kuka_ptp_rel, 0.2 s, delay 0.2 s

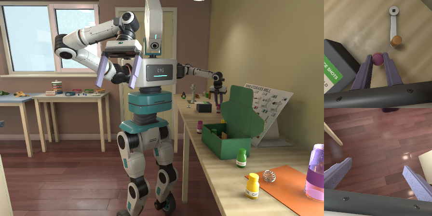R joints 147 63 -118 109 -89 110 -85, 425 -430 345, 25 -42 -87, -87 -50 0, 128. L joints 89 129 -98 120 66 -85 100, 132 644 71, -10 33 -94, 96 29 0, 26. Torso joints 384. Base. Camera 1063 -727 420, -76 61 -23, 63 78 0

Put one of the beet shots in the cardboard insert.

R: PTP_REL {A1 -0.11, A2 -0.01, A3 -0.05, A4 0.11, A5 -0.05, A6 -0.10, A7 0.13}
L: PTP_REL {A1 0.41, A2 -0.72, A3 8.62, A4 -0.36, A5 4.09, A6 -7.64, A7 -1.98}
L: GRIP(22.6)
SET_torso({t1 1.1})
